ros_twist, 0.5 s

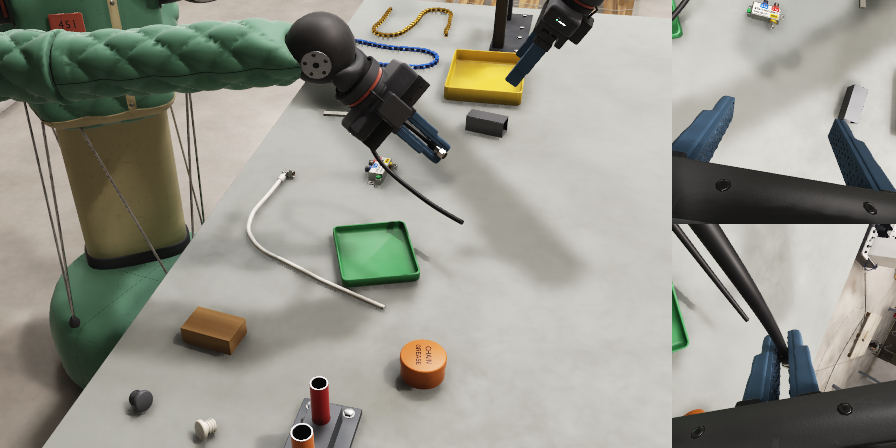R 904 419 172, 23 68 -70, -13 73 67, 9. L 762 620 203, -31 -40 -86, -79 61 0, 85. Camera 1733 27 700, -78 23 -58, 31 95 -3

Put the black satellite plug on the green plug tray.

right_twist: {linear: {x: 0.000, y: -0.001, z: 0.000}, angular: {x: 0.00, y: 0.00, z: 0.00}}
right_gripper: {position: 0.000}
left_twist: {linear: {x: 0.010, y: 0.021, z: 0.003}, angular: {x: 0.00, y: 0.00, z: 0.00}}
left_gripper: {position: 0.085}
